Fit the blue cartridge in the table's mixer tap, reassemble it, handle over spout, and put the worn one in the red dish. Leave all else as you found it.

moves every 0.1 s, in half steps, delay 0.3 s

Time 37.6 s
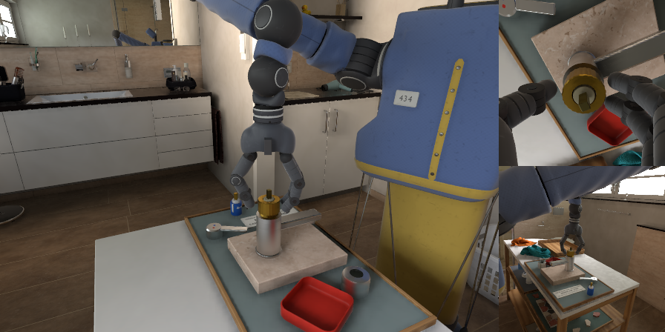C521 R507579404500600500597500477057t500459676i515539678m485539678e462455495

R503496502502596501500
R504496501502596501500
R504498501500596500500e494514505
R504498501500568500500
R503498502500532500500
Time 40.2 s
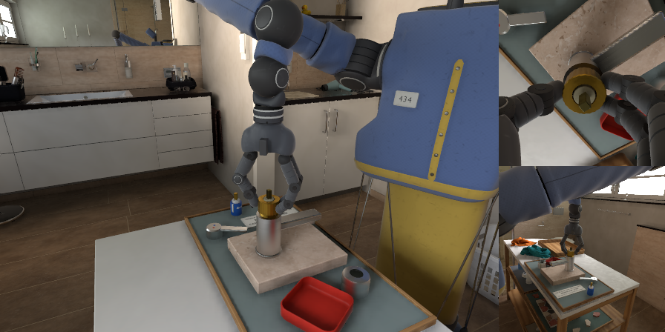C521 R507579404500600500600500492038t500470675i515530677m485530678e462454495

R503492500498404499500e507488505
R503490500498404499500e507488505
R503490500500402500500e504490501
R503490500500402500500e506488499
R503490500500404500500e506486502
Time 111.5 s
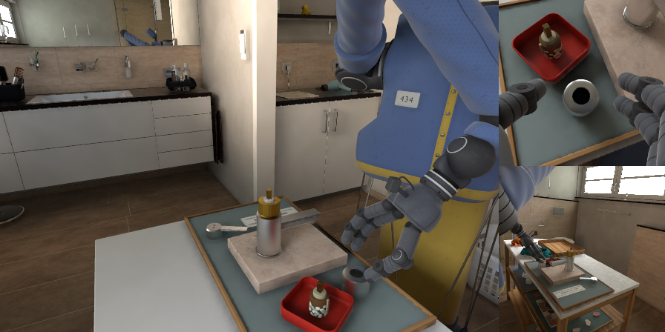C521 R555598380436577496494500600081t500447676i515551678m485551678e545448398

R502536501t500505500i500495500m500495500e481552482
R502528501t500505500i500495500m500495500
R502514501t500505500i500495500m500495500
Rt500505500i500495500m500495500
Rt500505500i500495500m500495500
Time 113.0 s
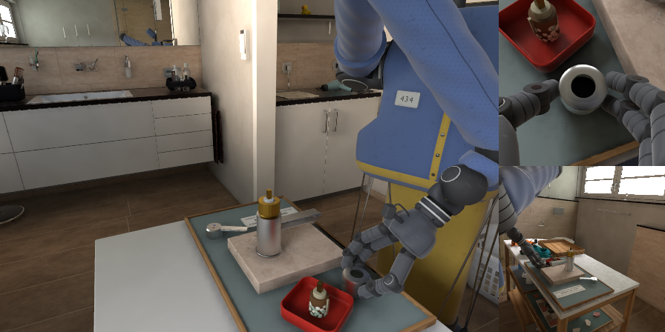C521 R555611380436577496494500600047t500465676i515536678m485534678e544461391

R502424501m500473492e511418537
R500420503e509416543
R495414504e497420549
R485404507e479420561
R474398513e465418573
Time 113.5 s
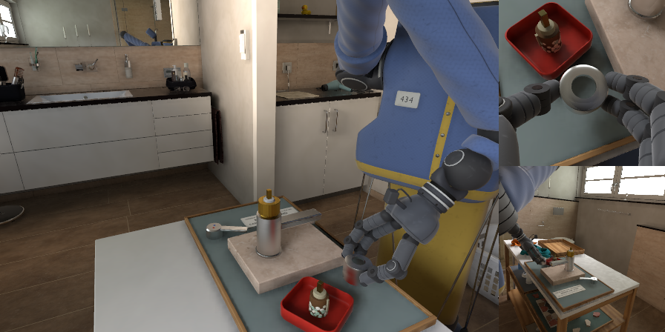C521 R555599380436577496494500600046t500466676i515535678m485534678e547445398

R458400524e454422582
R444410531e445430588
R430424536e438442588
R421440542e461436590
R415456548e503418593
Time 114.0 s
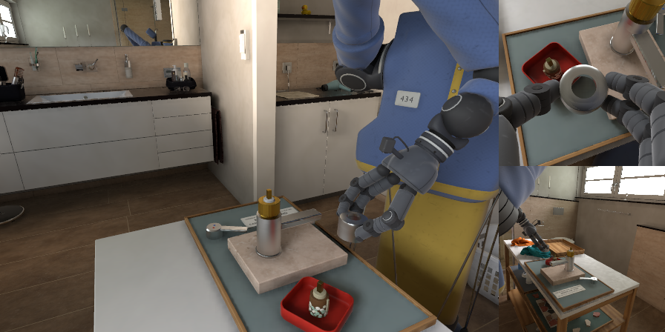C521 R549577383436577496494500600046t500466676i515535678m485534678e541428414

R411468550e504428591
R408476550e464462582
R409488548e432488572
R422496541e436500555
R446498531e453504538
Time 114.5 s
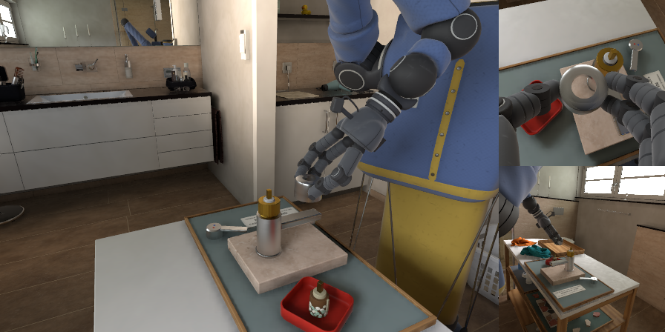C521 R525562395436576496494500600046t500466676i515535678m485534678e531408443

R477496515e474502519
R498496503e490502503
Re497502498
hold
R502502501
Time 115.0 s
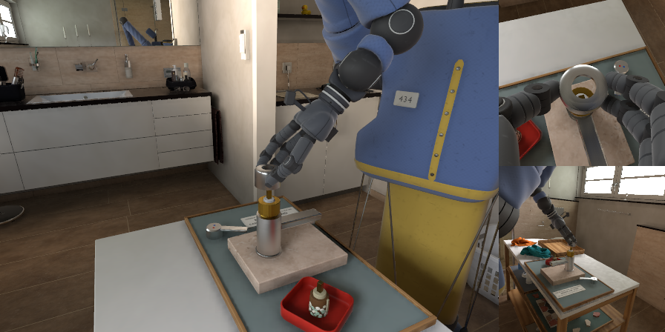C521 R509561403436577496494500600046t500466676i515535678m485534678e522407452

R506516502
R509530501
R507536500
R504536501
R503532502e492526470
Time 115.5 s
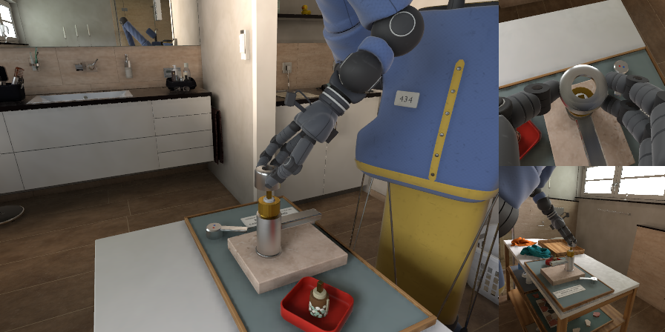C521 R510564403436577496494500600046t500466676i515535678m485534678e521410448

R504528501e492522473
R504526501e491524474
R503526500e490524476
R503524500e491522479
R503522500e489522480
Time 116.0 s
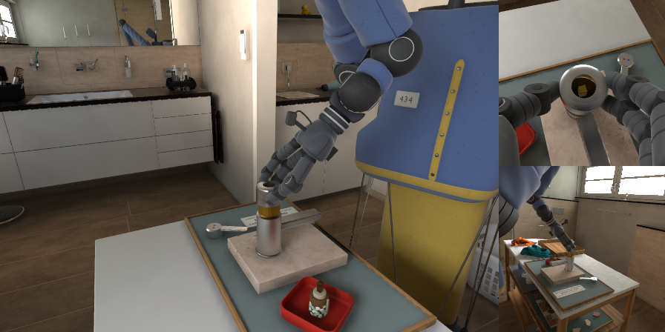C521 R511573403436577496494500600046t500466676i515535678m485534678e520416440

R503522500e489522480
R503522500e491522481
R503522500e493520483
R502526501e491524481
R502526501e489522485
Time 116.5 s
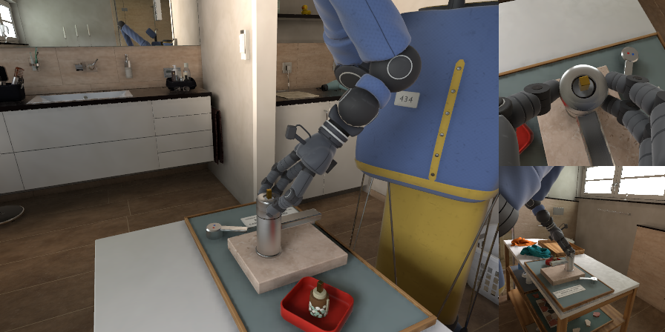C521 R511579403436576496494500600046t500466676i515535678m485534678e520421434

hold
hold
R503510500
R503498500
R500494500
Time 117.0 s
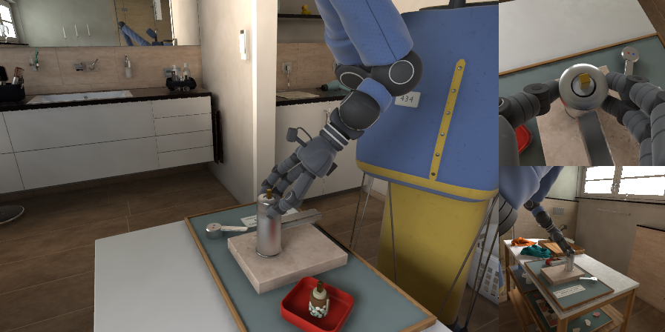C521 R511580403435576496494500600046t500465675i515535677m485533677e520422433

R503492500
R503492500
hold
hold
R503494500t500518495i500486497m500486497
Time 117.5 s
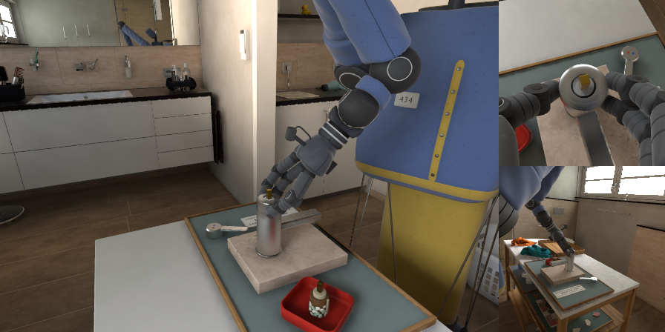C521 R511580403436577496494500600046t500465676i515535678m485533678e519421435

R503496500t500501500i500499500m500499500
R503498500t500499500i500501500m500501500
Rt500498500i500502500m500503500
Rt500497500i500503500m500503500
R502494501t500492500i500508500m500509500
R502474501t500490500i500509500m500510500
R502450501t500493500i500506500m500507500e500464544
R491440509500502497500e490456566
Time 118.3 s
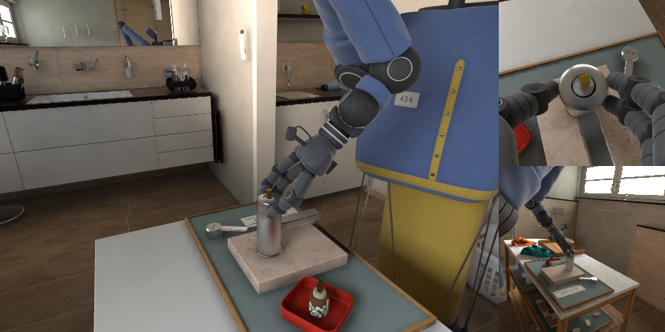C521 R510579403436577496494500600054t500461676i515539678m485537678e519420435

R478446521501502496500m500501500
R455464536501504491500
R433486550501506488500
R420502558500508486500e403512623
R419512563500510483500e405522627
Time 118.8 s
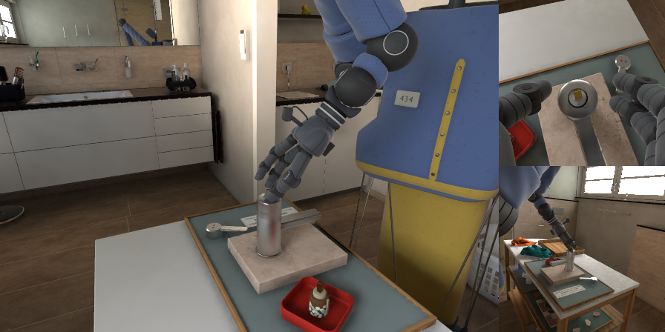C521 R507568406437578497495500600070t500453676i515545678m485545678e514411454

R426524560500510483500e407536621
R428536557500510483500e409550612
R435554550500510483500e414562591
R446568542499510484500e416574573
R460580528499508487500e407602554
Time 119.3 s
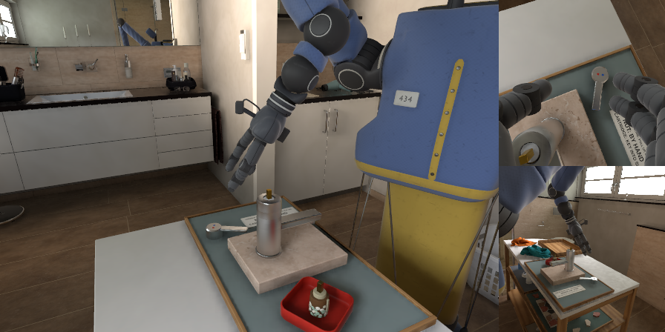C521 R486571422450586501503500600070t500453676i515545678m485545678e490418485

R474584519498506489500e407618544
R487576511497504493500e420614529
R498558506500502497500e441596517
R504530501e465560507
R506508499
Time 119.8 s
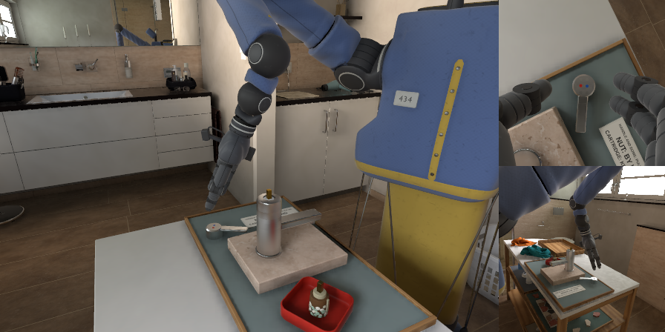C521 R474592430462592504510500599070t500453676i515545678m485545678e468443499

hold
R503498500
hold
hold
R503496500
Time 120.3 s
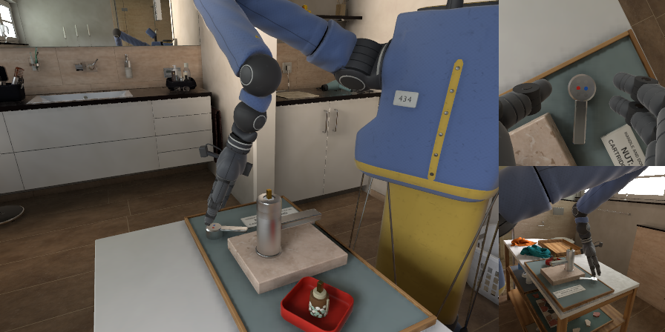C521 R474598431463593504511500599070t500453676i515545678m485545678e464450499

R502494497
hold
hold
hold
R503520502t500505500i500495500m500495500e478542507
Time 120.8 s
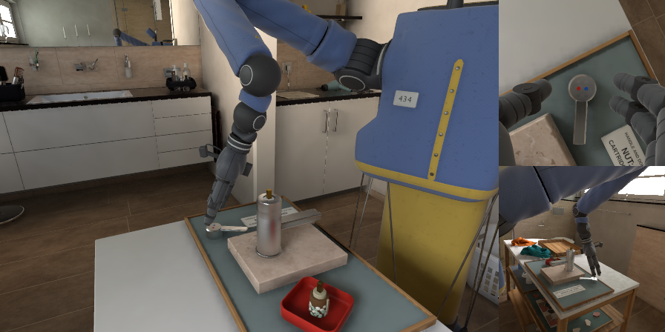C521 R474598430463593504511500599070t500453676i515545678m485545678e464450499

R505542503e464568509
R502554504i500495500m500495500e468568500
R502546501500498500500t500505500i500495500m500495500e481546492
R506536499i500495500m500495500
R506526499t500504500i500495500m500495500
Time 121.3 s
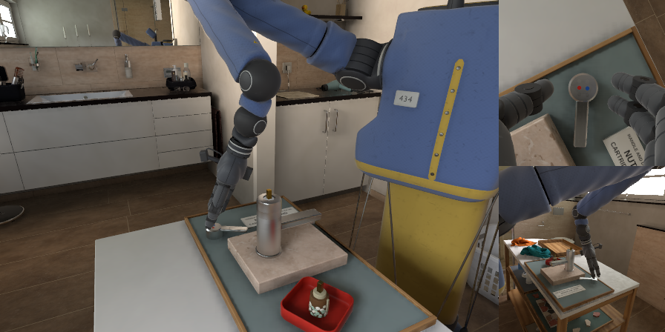C521 R474604431463593504511500599062t500457676i515542678m485542678e460459499

R504514501t500504500i500495500m500495500
Rt500504500i500495500m500495500
Rt500504500i500495500m500495500
Rt500504500i500495500m500495500
Rt500504500i500495500m500495500
